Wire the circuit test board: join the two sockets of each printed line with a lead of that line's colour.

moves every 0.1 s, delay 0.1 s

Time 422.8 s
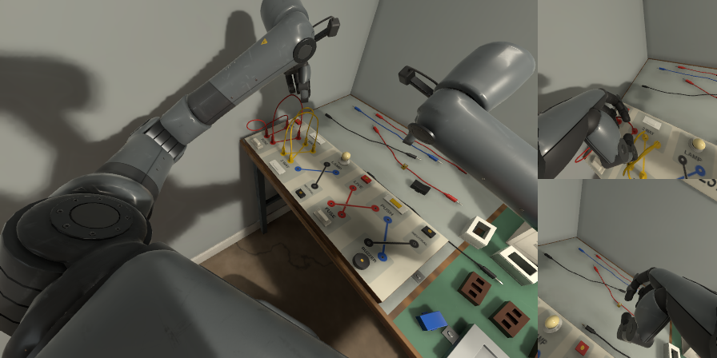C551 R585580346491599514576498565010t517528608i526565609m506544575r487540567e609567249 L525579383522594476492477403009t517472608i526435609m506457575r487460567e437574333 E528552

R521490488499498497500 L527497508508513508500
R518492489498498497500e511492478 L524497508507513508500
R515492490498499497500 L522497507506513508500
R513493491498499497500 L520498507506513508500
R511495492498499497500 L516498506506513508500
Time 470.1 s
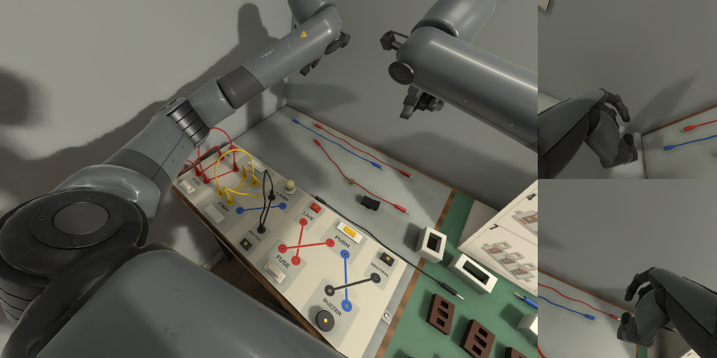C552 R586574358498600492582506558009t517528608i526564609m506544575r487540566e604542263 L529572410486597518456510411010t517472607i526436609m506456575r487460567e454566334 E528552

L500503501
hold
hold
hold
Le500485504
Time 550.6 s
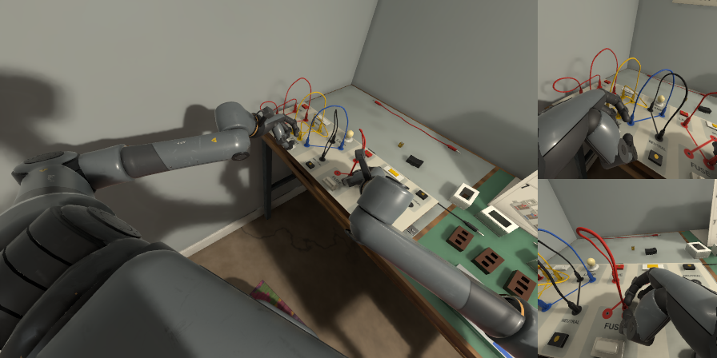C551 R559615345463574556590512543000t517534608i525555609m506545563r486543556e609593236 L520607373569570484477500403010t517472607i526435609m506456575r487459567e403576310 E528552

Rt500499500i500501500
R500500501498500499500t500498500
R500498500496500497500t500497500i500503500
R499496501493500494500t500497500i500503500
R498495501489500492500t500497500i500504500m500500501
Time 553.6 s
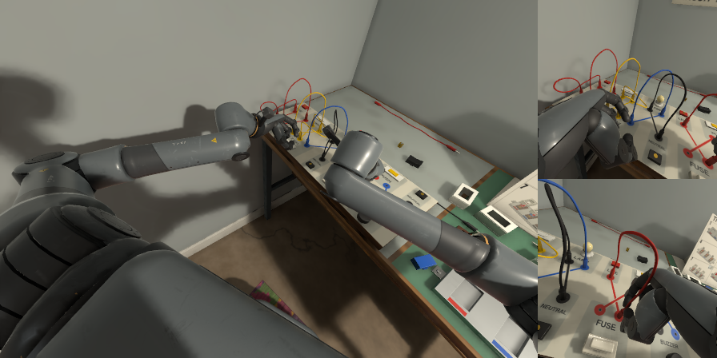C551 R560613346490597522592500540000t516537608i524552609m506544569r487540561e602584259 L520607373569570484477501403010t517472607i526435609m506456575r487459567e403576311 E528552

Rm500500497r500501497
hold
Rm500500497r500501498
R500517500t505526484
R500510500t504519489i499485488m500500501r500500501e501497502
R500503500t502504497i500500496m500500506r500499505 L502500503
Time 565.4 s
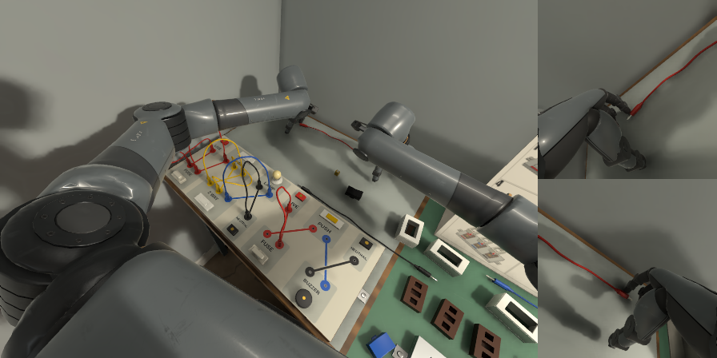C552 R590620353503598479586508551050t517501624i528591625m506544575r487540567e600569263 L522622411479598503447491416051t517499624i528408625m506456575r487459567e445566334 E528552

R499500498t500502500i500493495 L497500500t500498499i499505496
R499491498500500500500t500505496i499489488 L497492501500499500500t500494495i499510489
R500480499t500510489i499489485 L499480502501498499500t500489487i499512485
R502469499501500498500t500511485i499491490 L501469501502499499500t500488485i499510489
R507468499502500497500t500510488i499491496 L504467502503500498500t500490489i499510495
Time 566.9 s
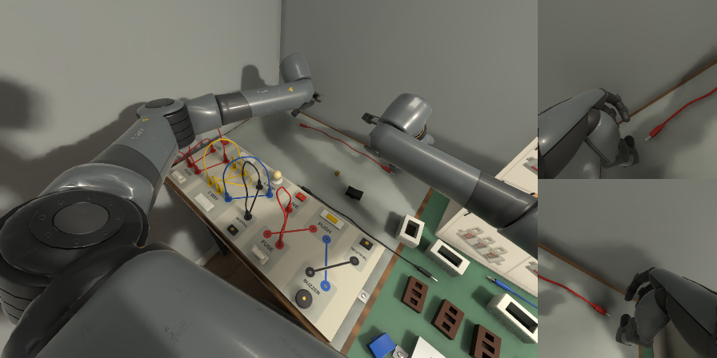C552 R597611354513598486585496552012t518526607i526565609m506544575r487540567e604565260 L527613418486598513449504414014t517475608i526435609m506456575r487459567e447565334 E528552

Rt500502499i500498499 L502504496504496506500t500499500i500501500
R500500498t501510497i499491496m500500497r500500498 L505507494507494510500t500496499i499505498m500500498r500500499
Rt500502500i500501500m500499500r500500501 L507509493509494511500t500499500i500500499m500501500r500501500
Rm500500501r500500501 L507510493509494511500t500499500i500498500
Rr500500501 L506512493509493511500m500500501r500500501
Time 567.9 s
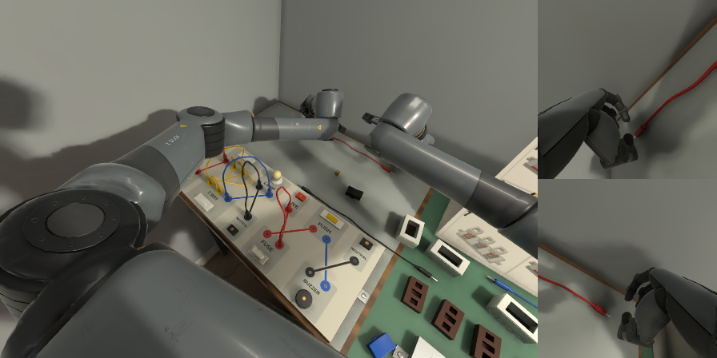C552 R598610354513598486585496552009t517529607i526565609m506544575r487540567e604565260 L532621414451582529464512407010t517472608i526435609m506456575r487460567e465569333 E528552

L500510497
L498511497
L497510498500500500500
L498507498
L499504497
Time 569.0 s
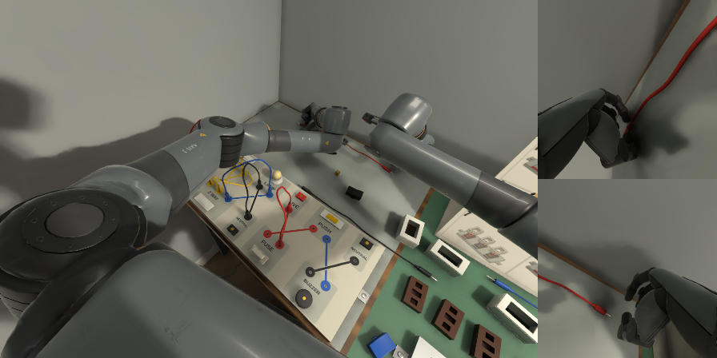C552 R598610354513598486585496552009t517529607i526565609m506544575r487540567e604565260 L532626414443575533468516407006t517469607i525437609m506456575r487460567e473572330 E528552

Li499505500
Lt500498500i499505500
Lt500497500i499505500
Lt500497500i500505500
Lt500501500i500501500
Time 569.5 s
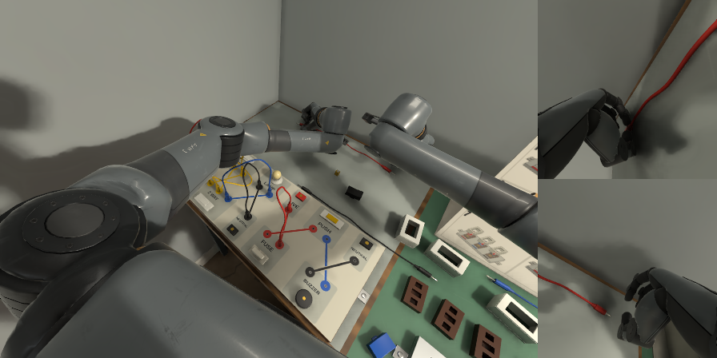C552 R598610354513598486585496552009t517529607i526565609m506544575r487540567e604565260 L532626414443575533468516407000t517466608i525443609m506456575r487460567e473572330 E528552

Lt501497498i500504497m500500499r500500499
Lt501493496i499507495m500500497r500500497
L498502497t502490495i499509494
L498501497m500500497r500500497
L498498496497500496500t502489495i499510494m500500497r500500497
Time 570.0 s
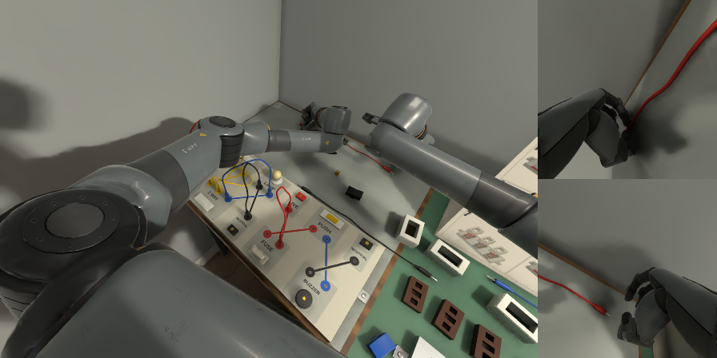C552 R598610354513598486585496552009t517529607i526565609m506544575r487540567e604565260 L532626414443575533468516407000t517466607i525444609m506456573r487460565e473572330 E528552

L498493496495499492500m500500497r500500497
L497489494493498488500t501493497i499507496m500500497r500500497
L496487490491498486500t501496499i500505498m500500497r500500497
L496486487490498485500m500500497e485494504
L496486486489498485500t501495498m500500497r500499497
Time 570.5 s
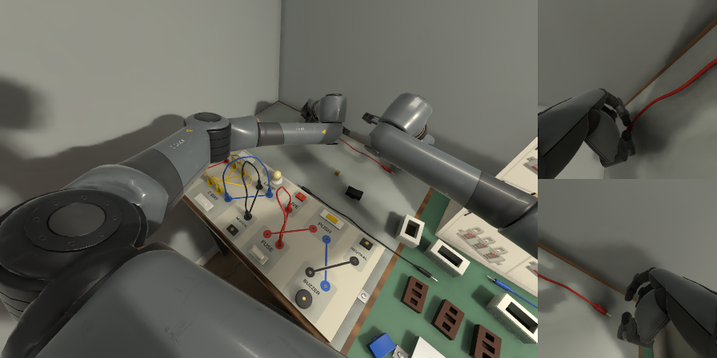C552 R598610354513598486585496552009t517529607i526565609m506544575r487540567e604565260 L532623411455587523472511405000t517466607i525445609m506456568r487460560e465571332 E528552

L497488488488499485500t501494497i499506496m500500497
L498491490488499486500t501495498i499505497
L500492498487500487500m500499498r500499499
L502493505486500488500
L504495510488501492500r500499499
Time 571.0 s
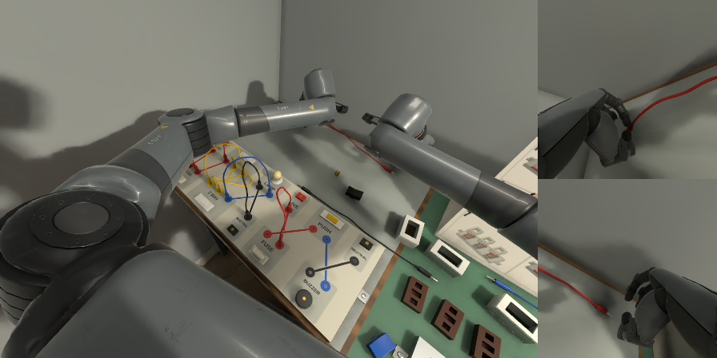C552 R598611354513598486585496552009t517529607i526565609m506544575r487540567e604565260 L532617406481598502475497403000t517466608i525445609m506456564r487458557e455570333 E528552

L504498510490502497500
L502499505494502499500
L499500500t502494497i500506496
Li500505497
Lt501495498
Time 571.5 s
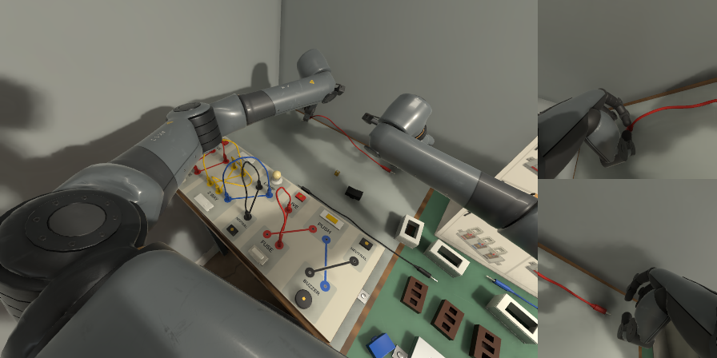C552 R598611354513598486585496552009t517529607i526565609m506544575r487540567e604565260 L534616410488598487472484405000t517466608i525445609m506455563r486457556e460567334 E528552

L499500498
R500501499
R499501499499500499500
R497504502496500496500
R494508506492501492500
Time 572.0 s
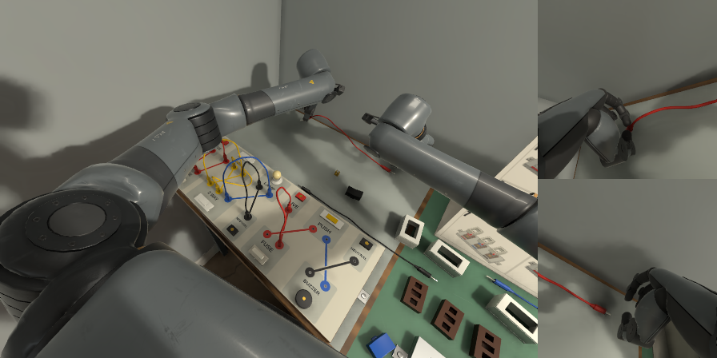C552 R598611354514598486585496552009t517529607i526565609m506544575r487540567e604565260 L534616410488598487473484405000t517466608i525445609m506455563r486457556e460567334 E528552

R492512508490501490500
R492513508490500490500
R493515506490500490500
R494515504490500490500
R495514503490500490500
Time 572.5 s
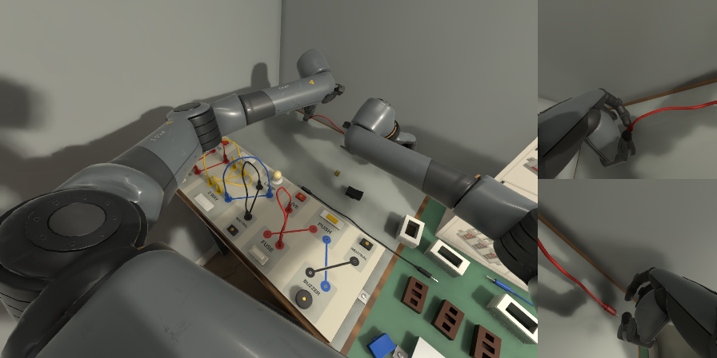C552 R595617358530590468585491552009t517529607i526565609m506544575r487540567e590566272 L534616410488598487473484405000t517466608i525445609m506455563r486457556e461567334 E528552

R496513501491500491500
R497511499495500494500
R499511497
R500510495500500500500
R500508495
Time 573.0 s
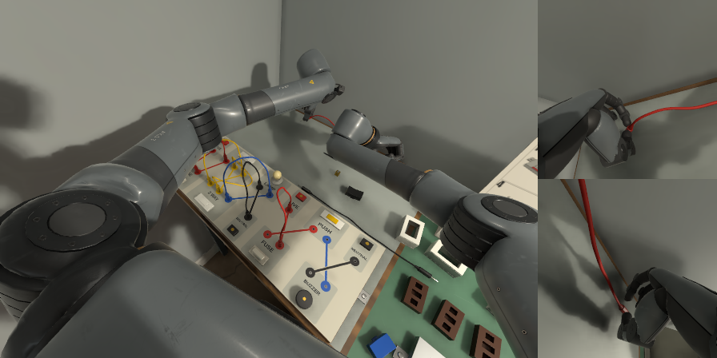C552 R594623359541581457584486553009t517529607i526565609m506544575r487540567e577568278 L534616410488598487473484405000t517466608i525445609m506455563r486457556e461567334 E528552

hold
hold
R499503497i500500501
hold
Rt500499501
Rt500502501i500498501
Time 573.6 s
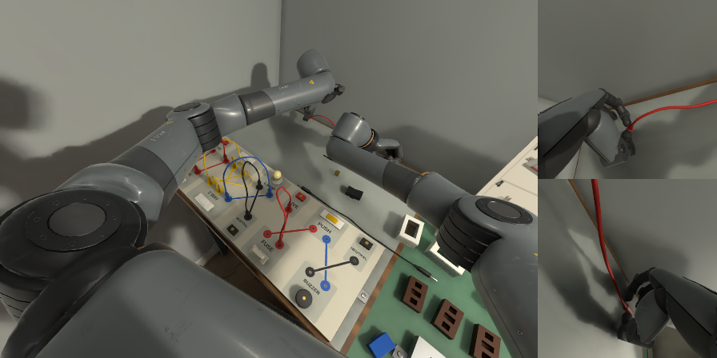C552 R594625360541581458584486553009t517528607i526564608m506544575r487540567e576569278 L534616411488598487473484405000t517466608i525445609m506455563r486457556e461567334 E528552

R499502496t500505501i499496501
R499501496
Rt500503500i499495500
R499502496t500502500i499495500
Ri499495500
Rt500503500i499495500
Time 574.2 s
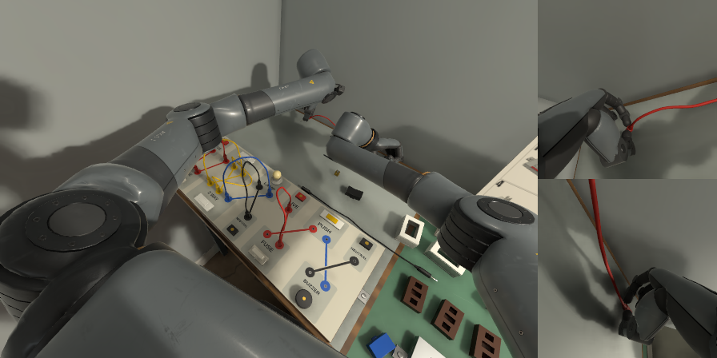C552 R594625360541581458584486553002t517533608i525559609m506544575r487540567e576569278 L534616410488598487473484405000t517466608i525445609m506455563r486457556e461567334 E528552

Rt500503500i499495500
Rt500500499i500499499
Rt501504497i500496497m500500498r500500498
Rt502508495i500492495m500500497r500500497
Rt502510495i499490495m500500497r500500497
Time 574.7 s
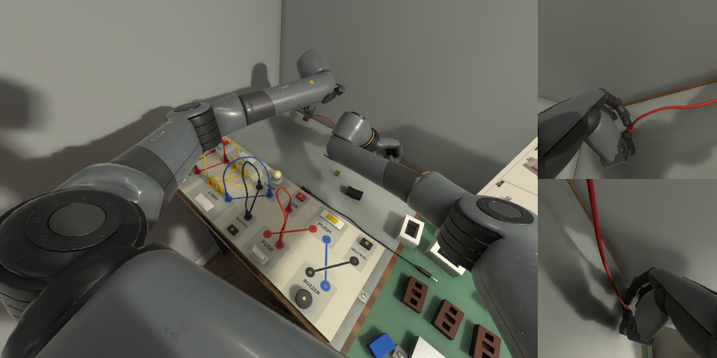C552 R594625360541581457584486553000t517535608i525556609m506544575r487540566e576569278 L534616410488598487473484405000t517466608i525445609m506455563r486457556e461567334 E528552

Rm500500497r500500497
R499501496500500501500m500500497r500500497 L499500498
R498495496503499503500t502510495i499490494m500500497r500500497 L499499498500499499500
R497486495506498506500m500500497r500500497e518491495 L499496498500498498500
R495476493509498509500t502507497i499493496m500500497r500500497 L497486494499496495500
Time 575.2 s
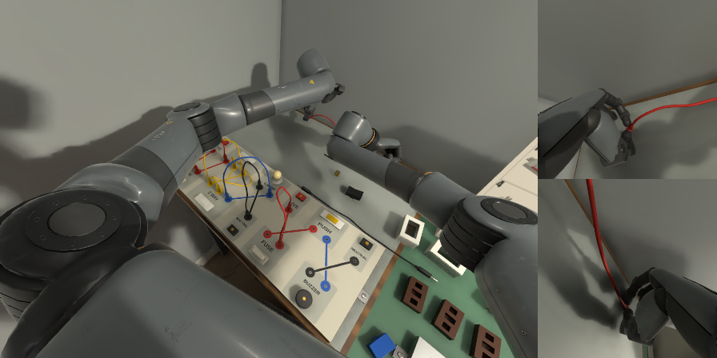C552 R594624359539582459583487553000t516535607i525556609m506544569r487540561e579569277 L534616410488598487473484405000t517466608i525445609m506455563r486457556e461567334 E528552

R491469490512497510500t502506497m500500497 L495476490498494492500
R487466487512497511500t502507497m500500497r500501498 L493472485498493491500e488495502
R484466485511497512500t502508496i499492495m500500497 L491472480497493490500
R482467485511497512500t502509496i499491494m500501498r500501499e521495484 L489473477498493491500
R481466485511498512500t503510495i499490493r500501499e518495484 L488474474498493492500t502493497i500506496
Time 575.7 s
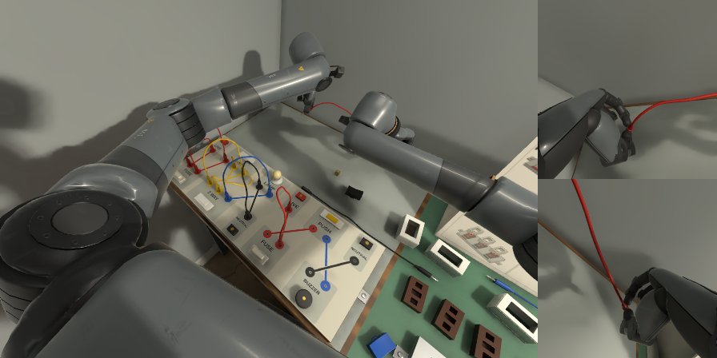C552 R588608355524595480582491556000t516535607i525556609m506544565r487541558e597564267 L532603405504599484481485403000t517466608i525445609m506455563r486457556e450565334 E528552

R479466484511498513500r500501499e514497487 L488474471498494492500i500507496
R479467484511498513500t503511495i499489493r500501499 L488475469498495492500t502491496i499508495
R479469486510498513500 L488477468498495492500t502490495i499509494
R480470487510497513500 L487478467498495493500t502489495i499510494
R481472488510497513500t502509496i499490495 L488479468498495493500
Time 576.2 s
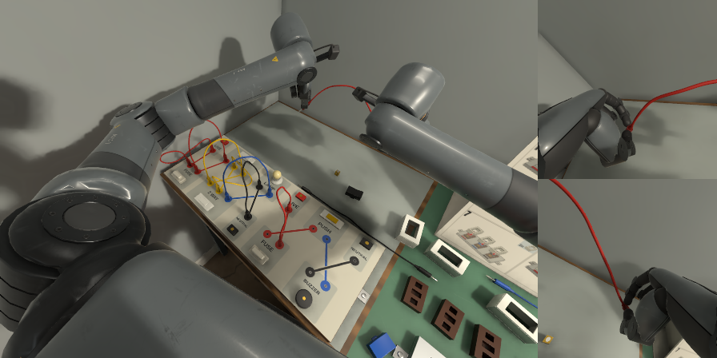C552 R576589348501600502581498559000t516535607i525556609m506545564r486543556e607563258 L527589390521596483491485402000t517466608i525445609m506455563r486457556e434566331 E528552

R482473490510498513500t503510495i499489494 L489480469498495493500
R483475492510498513500t503509496i499490494 L490483470498496494500
R485478493510498513500t503506498i500494496m500500499e504504492 L491485472498497494500
R488481494510499513500t502505498 L492488475499497495500
R490484495510499514500 L493490479499497495500
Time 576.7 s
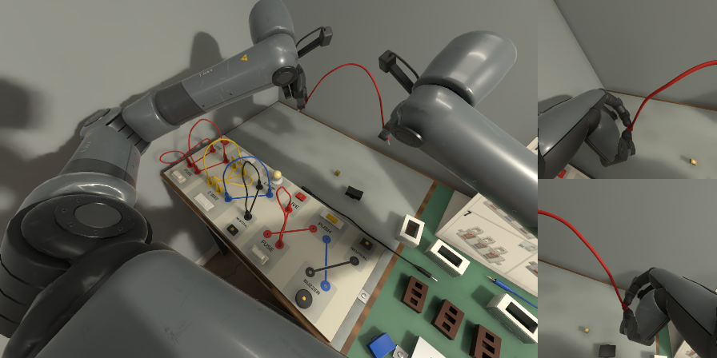C552 R566575344476595520577506563000t517535608i525556609m506545563r486543556e611566251 L522578374535592483497483401000t517466608i525445609m506455563r486457556e423566327 E528552

R492488497510498514500 L494492483499497495500t502491496i499509495
R494491498509499513500 L495494486499497495500t502492496i499508495
R496495499508499512500 L497497491499498496500t502495498i500505497
R498499499506499509500 L498498495500499497500
R499500499503500505500 Le502499502
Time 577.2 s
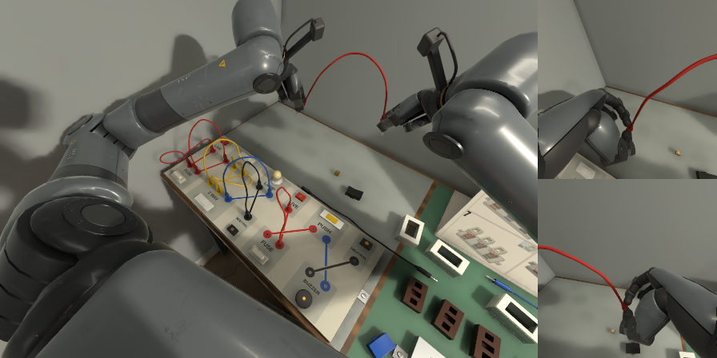C552 R561568343453581535573514567000t517535608i525555609m506545563r486543556e612573244 L520574366544588485501483402000t517466608i525445609m506455563r486457556e418568323 E528552

hold
hold
hold
R500501498
hold
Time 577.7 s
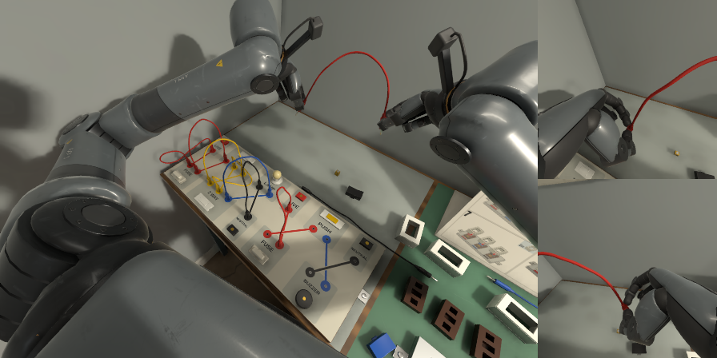C552 R561567343449578537572515567000t517535608i525555609m506545563r486543556e612574243 L520573366545588485501483401000t517466608i525445609m506455563r486457556e417567323 E528552

L499500497
L498500497
hold
hold
L499500499
B499500500
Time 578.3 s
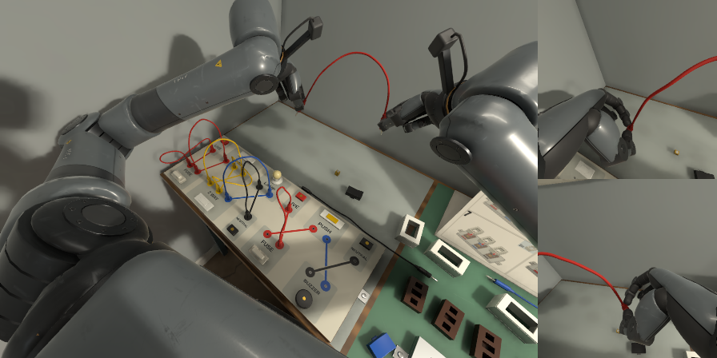C552 R561567343449578537572515567000t517535608i525555609m506545563r486543556e612574243 L519573365545588485501483401000t517466608i525445609m506455563r486457556e417567323 E528552

B493500500
B481500500
B468500497
B457501491
R497497493 B448501490
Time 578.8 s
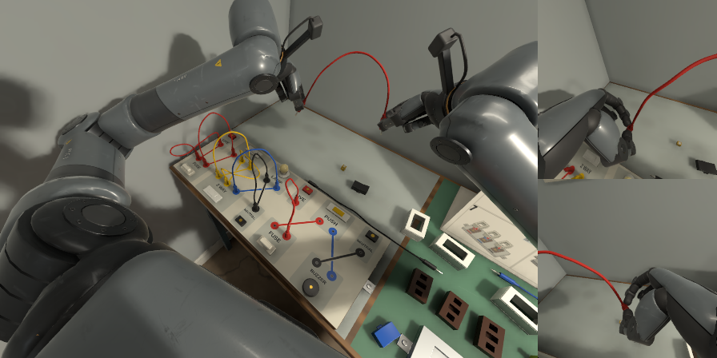C552 R561568343449578536572516567000t517535608i525555609m506545563r486543556e613574243 L519574365545588485501482402000t517466608i525445609m506455563r486457556e417566323 E528552

B441502491
B439502493
B440502495
B441502499
Lt501494497 B447502499
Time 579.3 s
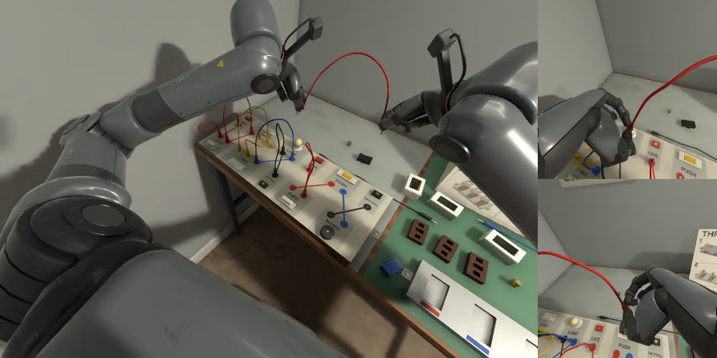C551 R562567345450578537572515567000t517535608i525555609m506545563r486543556e615575250 L520573367545588486501483401000t517466608i525445609m506455563r486457556e420567330 E528552

Lt501495497 B458502499
B469502501
Lt501495498 B481502502
hold
hold
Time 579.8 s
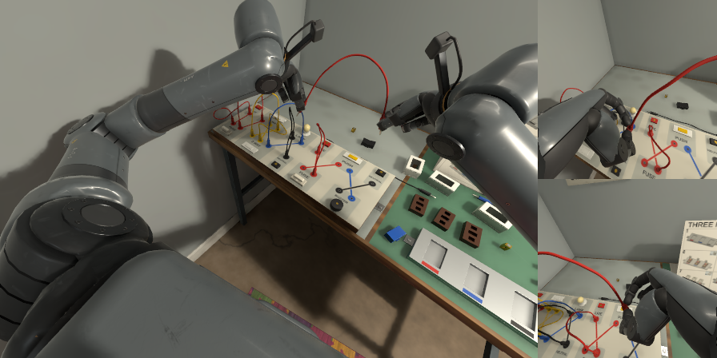C551 R563568347449578537572515567000t517535608i525555609m506545563r486543556e614576248 L521574369545588485501483401000t517466608i525445609m506455563r486457556e420568328 E528552

hold
hold
hold
hold
hold
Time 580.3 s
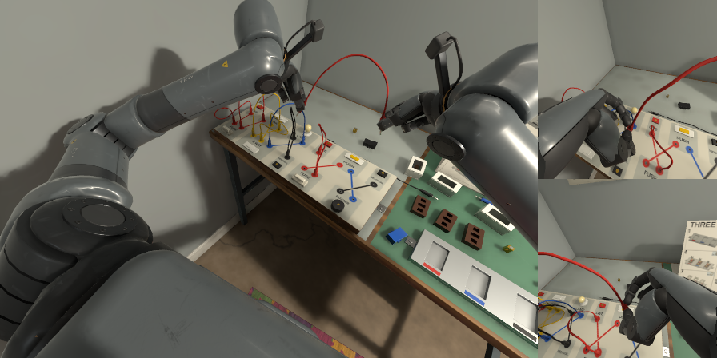C551 R563568346449578537572515567000t517535608i525555609m506545563r486543556e614576247 L521574369545588485501483401000t517466608i525445609m506455563r486457556e420568327 E528552

hold
hold
hold
B500500500
R500502500500499501500 L501500499500500499500
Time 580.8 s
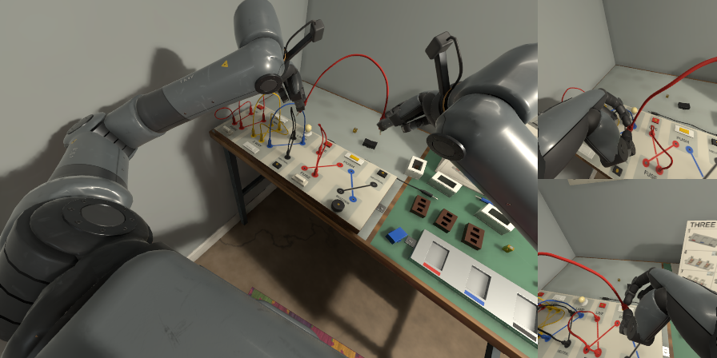C551 R563568346449578537572515567000t517535608i525555609m506545563r486543556e614576247 L521574368545588485501483401000t517466608i525445609m506455563r486457556e420568327 E528552

R501508503500496504500 L504497498499500495500
R502517507500494507500 L507493494498499492500
R503531513500491508500 L511490489498499490500
R506544517501489509500 L514490486499498489500
R508549517502488509500m500500501 L512498485499498489500
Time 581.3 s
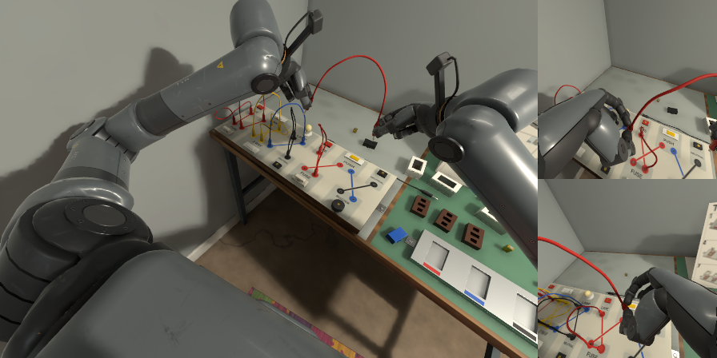C551 R563578351438572530562522575000t517535608i525555609m506545563r486543556e613580244 L525570365556581484500481402000t517466608i525445609m506455563r486457556e420570326 E528552

R508550514502488509500t502507497i500493495 L509510486500498490500
R509546511502488508500t502508497i500492495 L504528488501497491500
R508540509502488507500t502509496i499491494 L500542490501497492500
R506529506502490505500t502510495i499490493 L498548493501498493500
R505519503501492504500t502511495i499489493 L498551496502498494500
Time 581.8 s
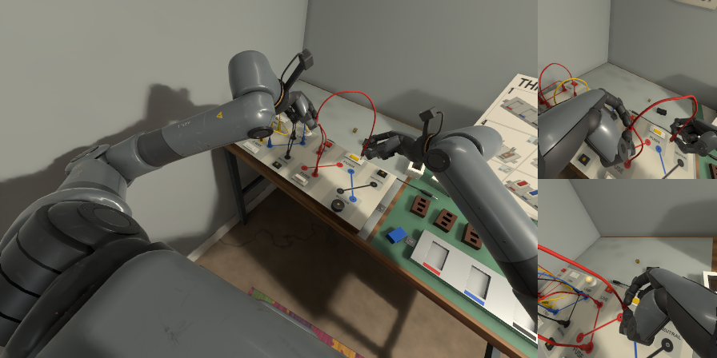C551 R567601357423561516540527588000t517535608i525555609m506545564r486543556e609590239 L528582359570570488502482402000t517466608i525445609m506455563r486457556e416581319 E528552

R504512502501493503500 L499551498502498496500e490522475
R503508501501493503500t502509496i499491494 L499550498501498497500e493519477
R501505500501495502500t502506498i500493496m500500499 L499541499501498497500e496516481
R500502500500497501500t502505498i500494496 L500530500501499498500
R500501500500498501500 L500516500
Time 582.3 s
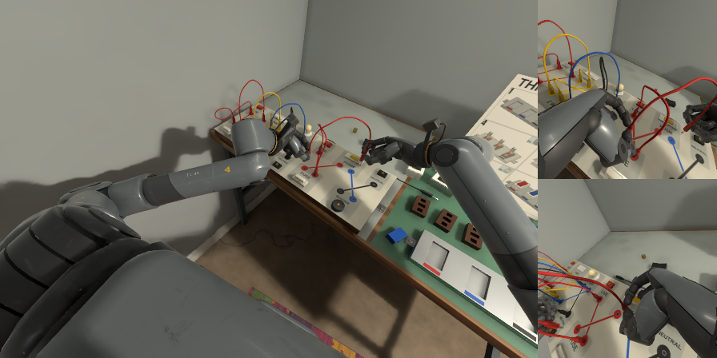C551 R569606357418557508528527592000t517535608i525555609m506545563r486543556e608591241 L528606358575566492503484401000t517466608i525445609m506455563r486457556e411593305 E528552

hold
hold
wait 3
L500501501
L501501502
hold
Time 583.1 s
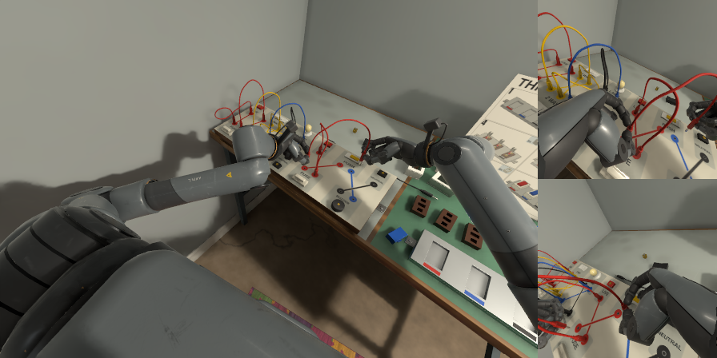C551 R569605358418556507526528592000t517534608i525555609m506545563r486543556e608591241 L528609358575566492503485401000t517466608i525445609m506455563r486457556e411595304 E528552

hold
hold
L500508500t501494498i499506497
L500515501t501493497
L500514501i499507496
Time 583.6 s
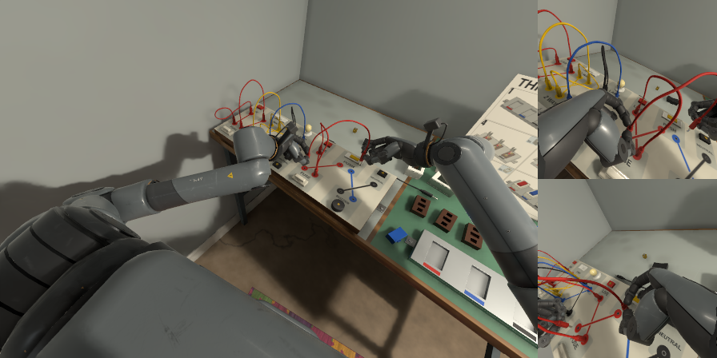C551 R569605358418556507526528592000t517534608i525555609m506545563r486543556e608591241 L528611358575566492503485401000t517466608i525445609m506455563r486457556e411595303 E528552

L499511500
L498508501
L498506501
L499505500
L499504500500500501500
